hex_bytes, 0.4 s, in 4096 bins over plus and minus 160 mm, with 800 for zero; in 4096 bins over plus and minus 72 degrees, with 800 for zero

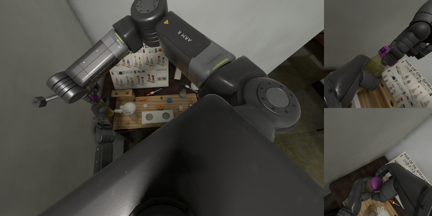R -329 454 266, 1 100 -2, -48 3 87, 50, tips 15 13 125, 24 79 126, 6 76 125, -10 40 66, -21 39 59. L -317 535 313, 26 15 95, 97 0 -26, 0, tips 16 -40 120, 22 -52 123, 5 -46 121, -11 -46 119, -26 -63 108. Base. Head -36 64. Camera 1454, 0 90 43, 100 0 0

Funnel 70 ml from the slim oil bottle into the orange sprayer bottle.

8008008008008008009AF80184580080079D80080D821801800800800800800800800800800800800800FFF800800800800800800800800800800800800800800800800800800800800
